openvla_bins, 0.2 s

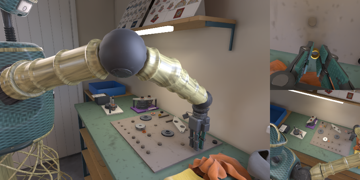R 297 263 789, 0 96 27, 92 -11 39, 18. Base. Camera 499, 0 -97 -26

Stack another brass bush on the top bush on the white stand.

121 108 131 128 128 128 0 128 128 128
